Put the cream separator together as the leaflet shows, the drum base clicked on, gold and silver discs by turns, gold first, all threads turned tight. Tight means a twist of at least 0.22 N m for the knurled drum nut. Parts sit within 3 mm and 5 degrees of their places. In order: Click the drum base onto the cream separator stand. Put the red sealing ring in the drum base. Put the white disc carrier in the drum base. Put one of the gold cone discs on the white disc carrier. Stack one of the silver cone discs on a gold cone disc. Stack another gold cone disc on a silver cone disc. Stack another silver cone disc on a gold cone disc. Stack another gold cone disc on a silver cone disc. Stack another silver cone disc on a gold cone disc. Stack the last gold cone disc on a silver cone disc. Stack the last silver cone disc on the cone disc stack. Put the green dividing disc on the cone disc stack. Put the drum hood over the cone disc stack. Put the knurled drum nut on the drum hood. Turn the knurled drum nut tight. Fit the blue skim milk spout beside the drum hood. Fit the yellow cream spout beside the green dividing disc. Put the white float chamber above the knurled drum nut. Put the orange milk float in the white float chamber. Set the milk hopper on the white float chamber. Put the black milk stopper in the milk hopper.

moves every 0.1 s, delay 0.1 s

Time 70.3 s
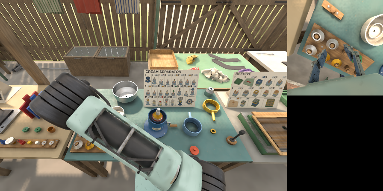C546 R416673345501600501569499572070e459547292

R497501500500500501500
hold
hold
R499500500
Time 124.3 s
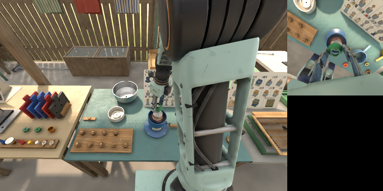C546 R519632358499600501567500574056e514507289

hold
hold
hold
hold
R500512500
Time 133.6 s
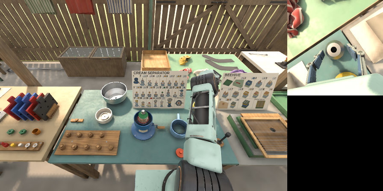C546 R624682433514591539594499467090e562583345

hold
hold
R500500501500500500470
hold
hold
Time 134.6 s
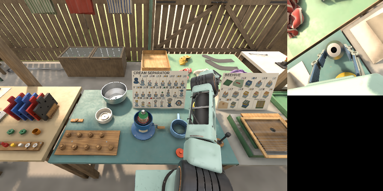C546 R624682434515591539594499467068e562583345

Re509495497
Re513493495
Re515493494
Re513493493
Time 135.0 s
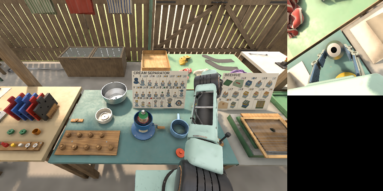C546 R624682434515591539594499466068e565582343

Re515495493
Re513497494
Re513498494
Re514498493
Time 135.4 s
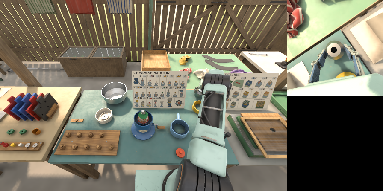C546 R624682434515591539594499466068e570580341

R500492500e510492493
R500482500e506486495
R496468498
R490458494
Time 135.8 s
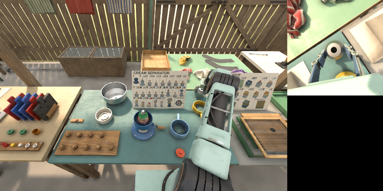C546 R624679434515591539594499466068e574576338

R480453488
R470455480
R462459475
R458460473
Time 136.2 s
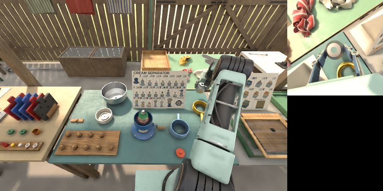C546 R616660428515591540594499466068e569554333

R456462471498500501500
R456464471
R455470470
R453476469
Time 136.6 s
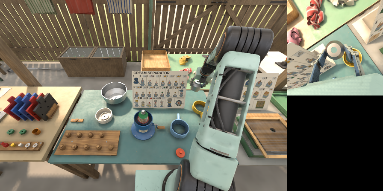C546 R597644417515591539594500466068e557531323

R449482467
R448487466
R448491466
R449492466
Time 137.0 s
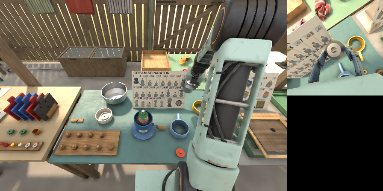C546 R575636403514591539594500466068e542517311

R448492466
R448491466
R448491466
R448492465
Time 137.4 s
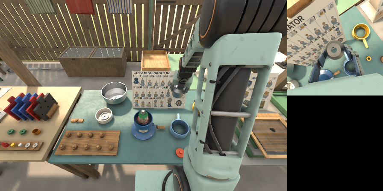C546 R553632388514591539594500466068e529509298

R448492466
R448492466
R448491466
R448491466
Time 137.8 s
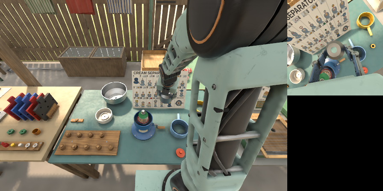C546 R530629374514591539594500466068e521504283

R450493468
R452495469
R458496473
R468498479
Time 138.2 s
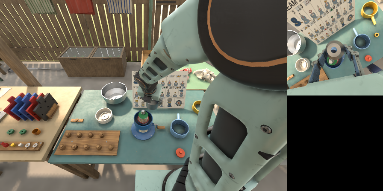C546 R508626359513591539594500466068e521502272

R479499487
R488500493
R495500497500500500500
R498500499
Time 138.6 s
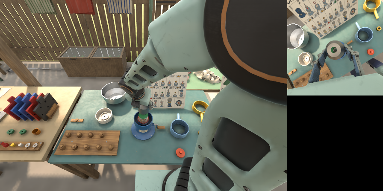C546 R498625353513591538594500466068e521501270

hold
hold
hold
R500511500
R499523500
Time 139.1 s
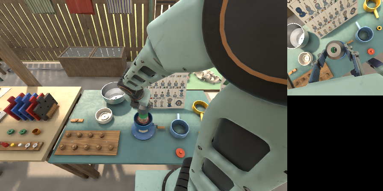C546 R497625353513591539594500466068e521501270

R499529500
R500528500
R500526500
R500524500
